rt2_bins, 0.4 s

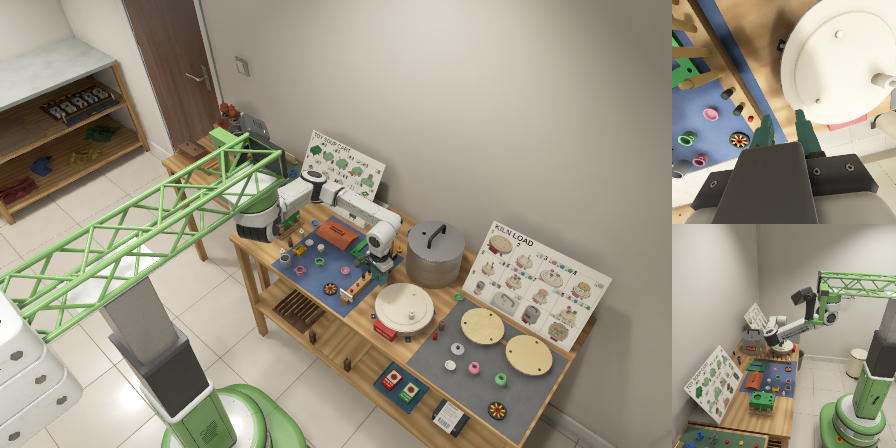R 644 -215 934, 0 0 -100, -20 -98 0, 33. Base. Camera -230 -868 2305, 51 50 -71, 67 -74 -4

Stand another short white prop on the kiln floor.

0 137 202 123 128 129 186 166 128 128 128
